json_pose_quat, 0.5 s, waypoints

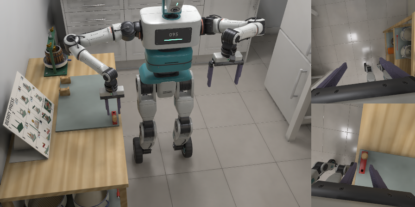R 324 -361 58, 0 1 -100, 1 -100 -1, 48. L 492 181 335, 0 0 -100, 0 -100 0, 128. Base. Camera 1747 -377 1354, -74 13 -66, 16 99 1
{"right": {"position": [0.324, -0.361, 0.058], "rotation": [0.003, -1.000, -0.003, 0.001], "gripper": 0.048}, "left": {"position": [0.492, 0.181, 0.335], "rotation": [0.000, -1.000, 0.000, -0.001], "gripper": 0.128}, "base": [0.000, 0.000, 0.000]}

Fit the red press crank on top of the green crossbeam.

{"right": {"position": [0.323, -0.361, 0.027], "rotation": [-0.001, -1.000, -0.002, -0.002]}}
